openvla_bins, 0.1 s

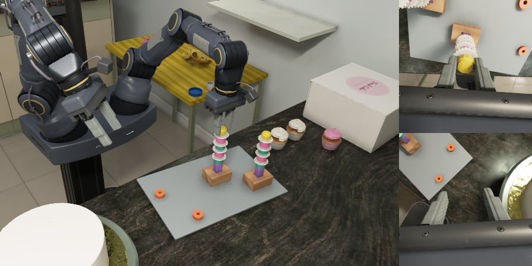R -202 -2 832, 42 78 46, -14 56 -82, 54. L 66 -14 1054, -6 82 57, -80 30 -52, 26. Camera 786, 6 -82 -57

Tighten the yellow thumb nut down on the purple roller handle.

128 128 128 128 128 128 126 128 128 128 128 127 128 96
